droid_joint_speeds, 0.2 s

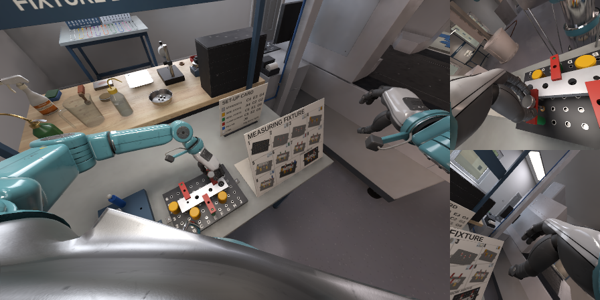R joints 42 63 -39 134 17 -69 63, 502 -268 384, 56 0 -83, 83 0 56, 65, tips 15 6 125, 24 87 125, 7 87 126. L joints 49 45 -73 97 92 -58 -62, 367 147 97, -1 1 -100, 17 99 1, 32, tips 15 -23 124, 24 -70 125, 6 -71 126. Torso joints 472. Base. Head 14 53. Camera 96 19 660, 58 15 -80, 25 -97 0

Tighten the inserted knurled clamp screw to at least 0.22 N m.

[0.02, 0.00, 0.00, 0.01, 0.01, -0.02, -0.01, 0.31, 0.000, 0.000, 0.000, 0.000, 0.000, 0.000, 0.000, 0.000, 0.000, -0.56, 0.35, 0.30, 0.78, -1.59, 0.78, 2.63, 0.66, 0.000, 0.000, 0.000, 0.000, 0.000, 0.000, 0.000, 0.000, 0.000, -0.004, 0.000, 0.000, 0.00, 0.00, 0.00]
